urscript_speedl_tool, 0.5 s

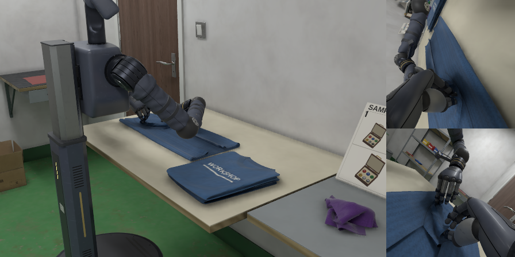R -152 654 2044, -43 85 30, -70 -53 48, 7, tips 15 35 124, 21 59 125, 4 56 126, -13 57 122, -28 58 109. L -268 653 2071, 29 93 25, -65 0 76, 0, tips 14 -42 125, 21 -54 127, 5 -47 124, -12 -47 122, -28 -49 109. Base. Camera 1489, -1 32 95, 100 2 0

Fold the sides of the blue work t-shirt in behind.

speedl(in_tool([0.000, -0.003, -0.002, 0.00, 0.00, 0.00]), a=5) # right
rq_move(255) # right
set_thumb([0.000, 0.013, 0.000]) # right
set_index([0.000, -0.013, 0.000]) # right
set_middle([0.000, -0.017, -0.002]) # right
set_ring([0.000, -0.016, 0.000]) # right
set_little([0.001, -0.015, 0.000]) # right
speedl(in_tool([0.000, 0.000, 0.000, 0.00, 0.00, 0.00]), a=5) # left
rq_move(255) # left
set_thumb([0.000, 0.000, 0.000]) # left
set_index([0.000, 0.000, 0.000]) # left
set_middle([0.000, 0.000, 0.000]) # left
set_ring([0.000, 0.000, 0.000]) # left
set_little([0.000, 0.000, 0.000]) # left
set_base([0.000, 0.000, 0.000])
